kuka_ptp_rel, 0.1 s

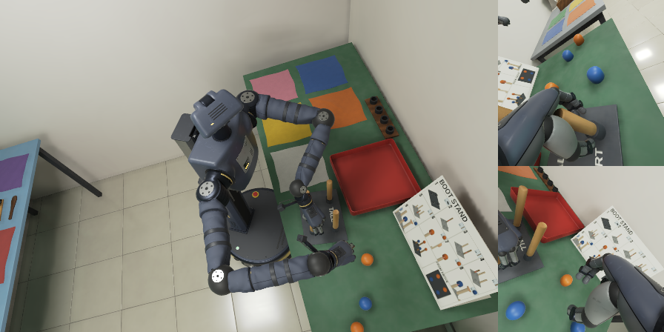R joints 101 64 -96 92 113 -61 -31, 562 -296 253, 0 0 -100, 58 81 0, 45, tips 15 17 124, 24 77 125, 6 77 125, -10 40 66, -21 39 60. L joints 84 4 -107 103 -138 60 -104, 425 -150 74, 0 -1 -100, -76 65 0, 44, tips 15 -17 124, 23 -76 125, 6 -77 125, -10 -40 65, -22 -39 59. Torso joints 698. Base. Camera 599 -632 1489, -33 43 -84, 93 31 -21

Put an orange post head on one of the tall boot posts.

R: GRIP(50.5)
R: SET_thumb({thumb_x 0.0, thumb_y -5.0, thumb_z 0.0})
R: SET_index({index_x 0.0, index_y 4.9, index_z 0.0})
R: SET_middle({middle_x 0.0, middle_y 5.2, middle_z 0.0})
L: PTP_REL {A1 0.09, A2 -0.02, A3 0.06, A4 0.00, A5 0.12, A6 0.03, A7 -0.05}
L: GRIP(44.3)
